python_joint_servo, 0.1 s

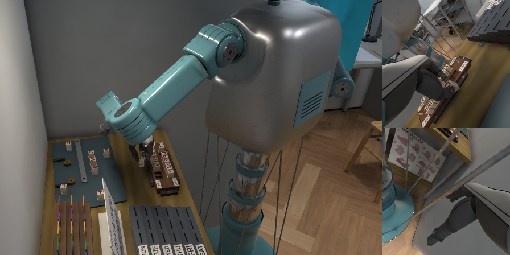R joints -32 29 -29 121 5 -49 -2, 161 -151 -5, -11 -10 -99, 76 63 -15, 96, tips 15 -12 123, 21 106 124, 4 106 125. L joints 6 61 -29 102 88 -91 -117, 231 344 88, 0 0 -100, 74 67 0, 4, tips 15 -33 124, 15 -61 125, 7 -44 63. Torso joints 431. Base. Camera -578 987 869, 57 -63 -53, -71 -70 7
right.servo_j([-0.554, 0.499, -0.502, 2.105, 0.084, -0.851, -0.027])
right.gripper.move(0.096)
right.move_thumb(0.015, -0.012, 0.123)
right.move_index(0.021, 0.106, 0.124)
right.move_middle(0.004, 0.106, 0.125)
left.servo_j([0.097, 1.057, -0.503, 1.785, 1.544, -1.580, -2.045])
left.gripper.move(0.004)
left.move_thumb(0.015, -0.033, 0.124)
left.move_index(0.015, -0.061, 0.125)
left.move_middle(0.007, -0.044, 0.063)
torso.move(0.431)
base.move(0.000, 0.000, 0.000)

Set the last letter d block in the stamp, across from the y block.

left.servo_j([0.181, 1.019, -0.636, 1.865, 1.415, -1.730, -2.202])
left.gripper.move(0.000)
left.move_thumb(0.016, -0.048, 0.119)
left.move_index(0.018, -0.047, 0.120)
left.move_middle(0.006, -0.044, 0.063)
